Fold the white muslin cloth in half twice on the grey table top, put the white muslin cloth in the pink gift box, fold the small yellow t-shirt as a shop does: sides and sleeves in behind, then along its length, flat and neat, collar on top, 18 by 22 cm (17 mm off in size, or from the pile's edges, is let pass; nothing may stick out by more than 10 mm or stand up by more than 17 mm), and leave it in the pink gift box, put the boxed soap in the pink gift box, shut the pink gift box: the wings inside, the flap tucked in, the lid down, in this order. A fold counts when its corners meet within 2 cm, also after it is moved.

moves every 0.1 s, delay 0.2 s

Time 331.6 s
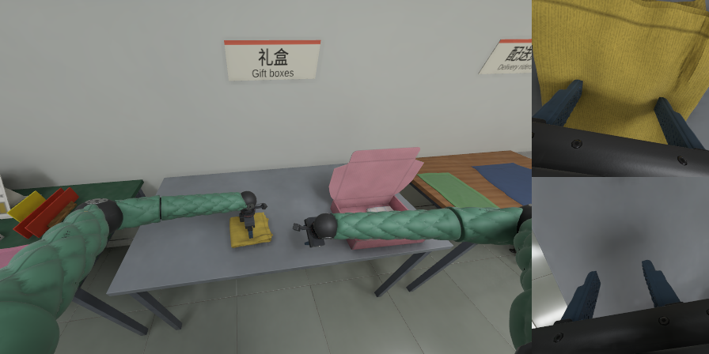C539 R543679367485590540488458590054e666589312 L477702392500600500517500401091e372607333

hold
hold
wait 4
L499502496500505500500
L499502494500510500500
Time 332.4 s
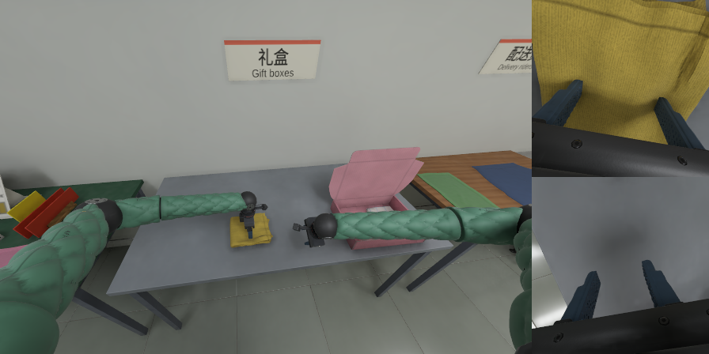C539 R543679367485590540488458590054e666589312 L477702391500600501515501401091e372606333

L500502493499513500500
L500502493499514500500
L500502493500515500500
L500502493500515500500
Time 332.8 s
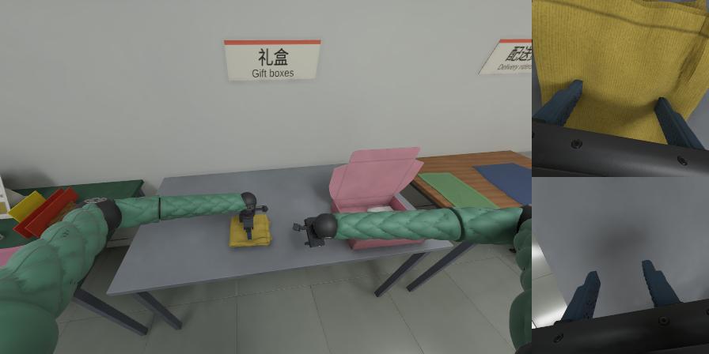C539 R543679367485590540488458590054e666589312 L478702390500600500501500400091e372605333

L500502493500514500500
L500502492499514500500
L500502492499514500500
L500502493500514500500
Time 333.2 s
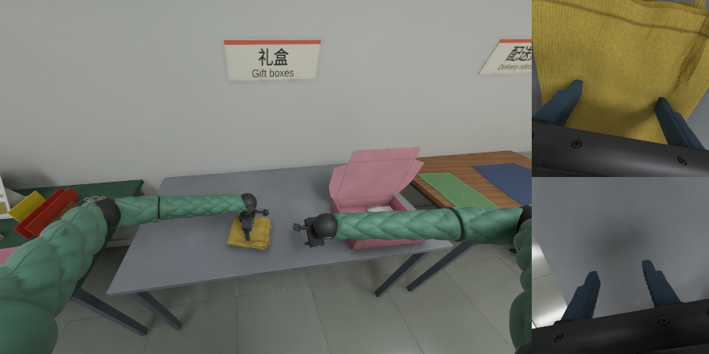C539 R543679367485590540488458590054e666589312 L478702388500600501481501402091e371604333

L500502493500514500500
L500502493500513500500
L500502493499513500500
L500502493499514500500
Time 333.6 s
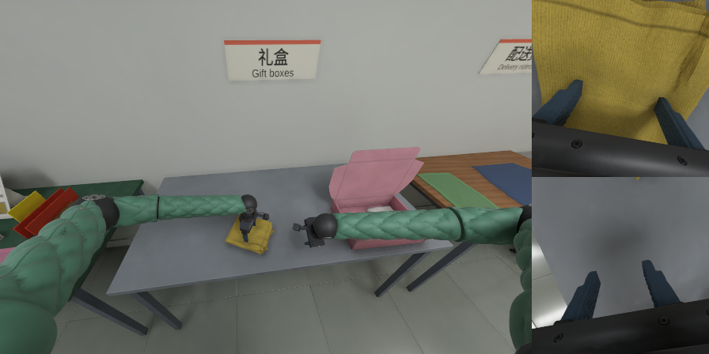C539 R543679367485590540488458590054e666589312 L478702386500600501463501407091e371603334

L500501493500514500500
L500501493500513500500
L499502493500513500500
L499502493500513500500
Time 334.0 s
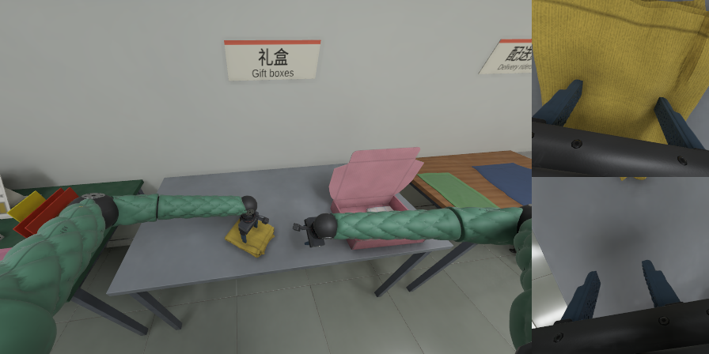C539 R543679367485590540488458590054e666589311 L479702383500600501446501416091e371602334

L500502493499513500500
L500502493499513500500
L500502493500512500500
L500502493500512500500
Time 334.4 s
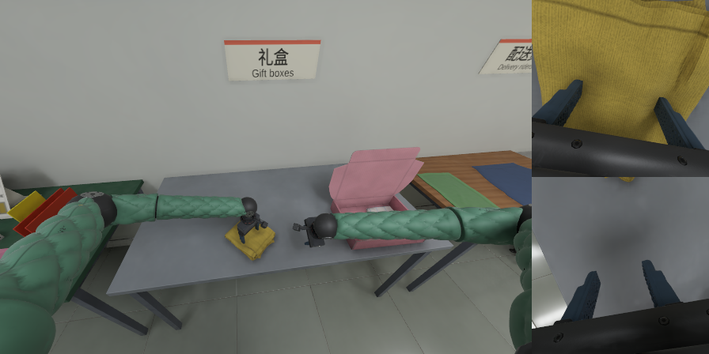C539 R543679367485590540488458590054e666589312 L479702382500600500432500427091e371600334

L500502494500512500500
L499502494500512501500
L499502494500512501500
L499502494499512500500
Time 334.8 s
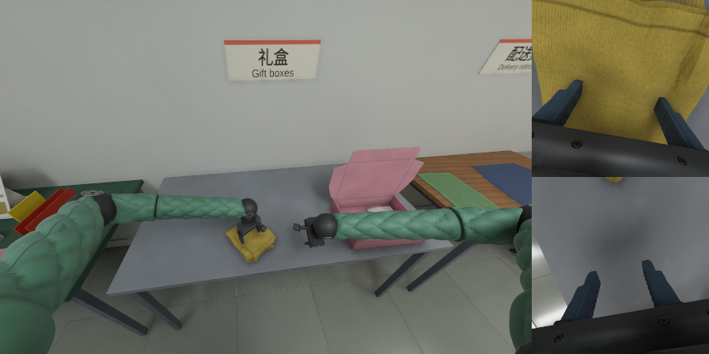C539 R543679367485590540488458590054e666589312 L479702380501600501421501439091e370599335

L499502494499511500500
L499501494500510500500
L500502494500511500500
L500502494500511500500
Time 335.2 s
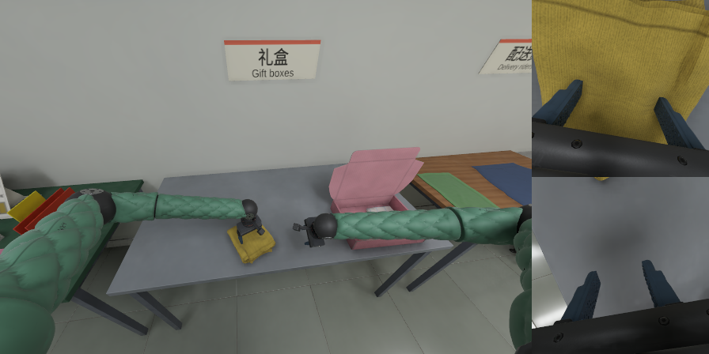C539 R543679367485590540488458590054e666589312 L479702378500600500412500452091e370598335

L500502494500510500500
L499502494500510500500
L499501494499509500500
L499502495499509501500
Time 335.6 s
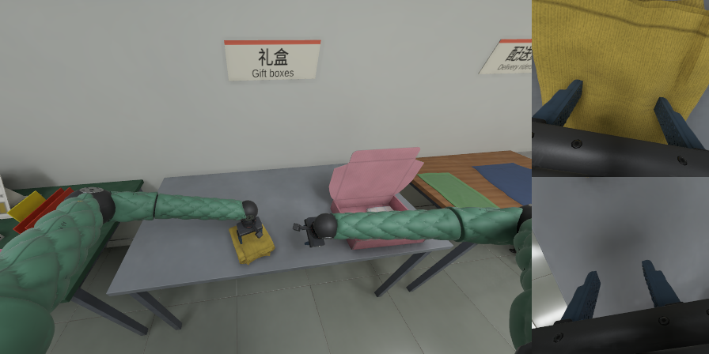C539 R543679367485590540488458590054e666589312 L480702377501600501407501463091e370597335

L500502495500509501500
L500501495500509500500
L499502495500508500500
L499502495500507500500
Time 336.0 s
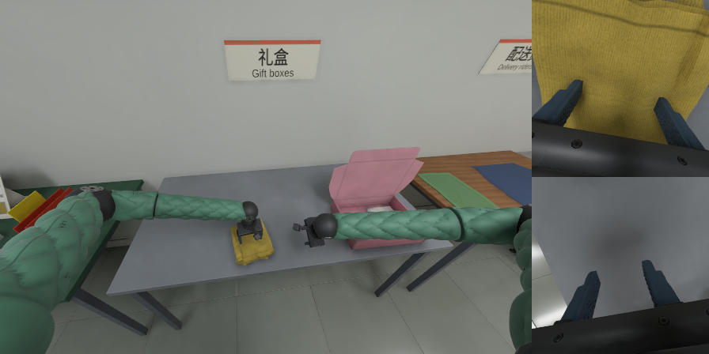C539 R543679367485590540488458590054e666589312 L480702375500600501403500477091e370596336

L499502496500505500500
hold
hold
hold
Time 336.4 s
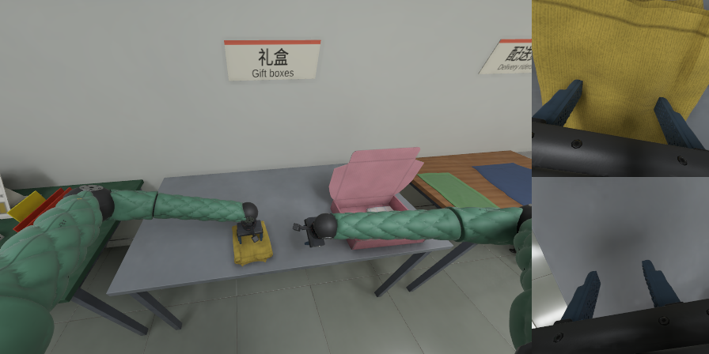C539 R543679367485590540488458590054e666589312 L480702374501600501401501485091e370596336

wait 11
L499502496
L500502491
L501502487
L501502485
L501502485
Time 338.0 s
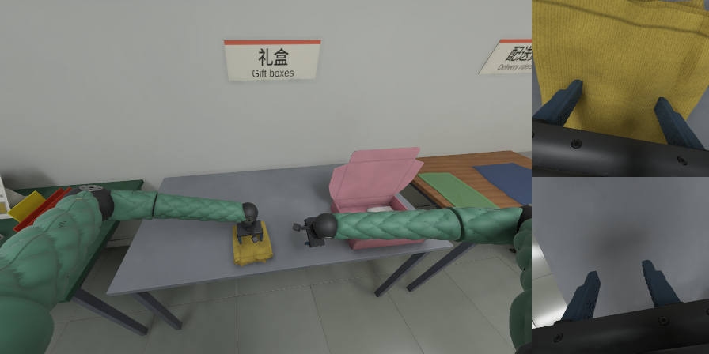C539 R543679367485590540488458590054e666589311 L480702373501600501401501485091e370596335

L501501485
L501501485
L500502486
L500502486
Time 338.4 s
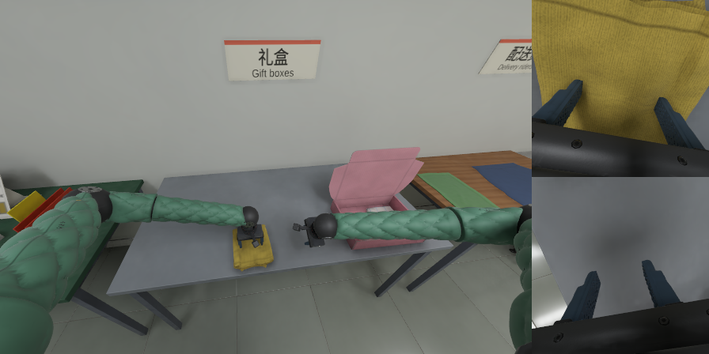C539 R543679367485590540488458590054e666589312 L481702367501600501401501485091e369597335

L501501485
L501501485
L501502485
L501502485
